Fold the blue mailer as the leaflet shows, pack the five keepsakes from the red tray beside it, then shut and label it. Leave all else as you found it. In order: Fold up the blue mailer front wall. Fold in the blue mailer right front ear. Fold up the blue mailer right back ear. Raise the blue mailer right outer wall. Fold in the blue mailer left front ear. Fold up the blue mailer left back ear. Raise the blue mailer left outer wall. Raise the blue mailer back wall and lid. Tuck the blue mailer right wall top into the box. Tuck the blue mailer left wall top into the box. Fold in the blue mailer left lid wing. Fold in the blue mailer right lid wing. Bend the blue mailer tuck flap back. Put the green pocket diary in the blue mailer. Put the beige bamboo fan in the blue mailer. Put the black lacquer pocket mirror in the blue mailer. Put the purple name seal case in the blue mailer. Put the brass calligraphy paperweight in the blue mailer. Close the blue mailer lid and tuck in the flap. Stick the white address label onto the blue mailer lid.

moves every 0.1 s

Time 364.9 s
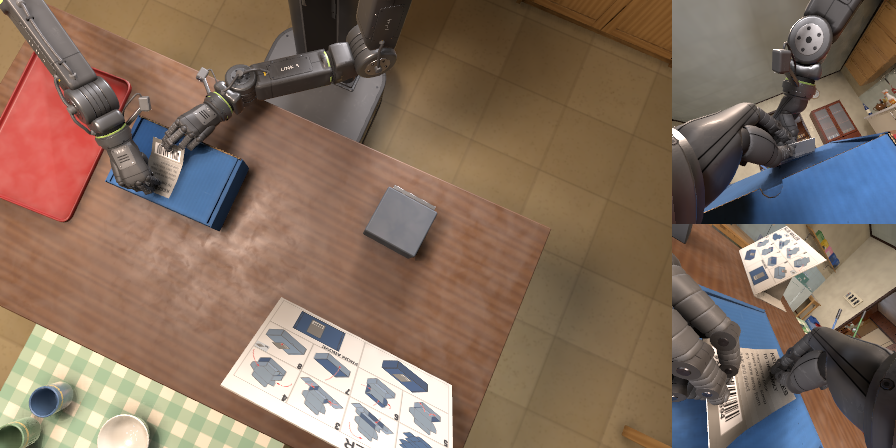C583 R404740298508598480536479409000t511537602i520540605m504542605r492535551l482533546e360671388 L411737318429543444516587548000t513464604i520457605m506456604r492464547l481465543e519740373

R501509501t499501499 Lt504480491i496513494m499508496
Rt501516493i498493497m499493497 Lt501493497i499505498m499502499r500501500
Rt504530483i496486492m499486491 Lt499500500i499500500m500499500r500501500
Rt506535476i494483490m499483489r500501498l500501499 Lt499501500i499498500m500498500
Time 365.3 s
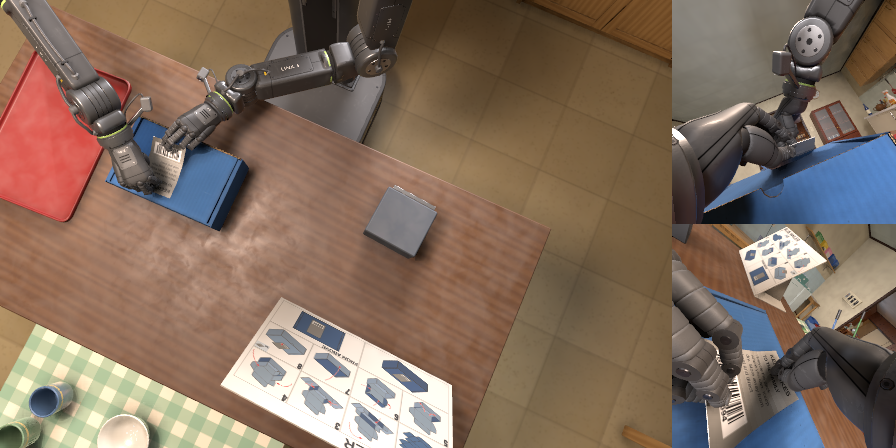C583 R404740298508598480536478409000t512544600i519538604m504540603r492535551l482533546e360672388 L411737318429543444516587547000t513466604i521456605m506455605r492465547l481465543e519740373

Rt506531478m500484489l501501498 Lt500501500i499498500m500497500
Ri495484490r500500498 Lt500502500i500497500m500497500
Rr500501498l500501498 Lt500506500i499493500m500494500r500500501l500500501
Rt505529479 Lt500511500i500490500m500492500r500502503
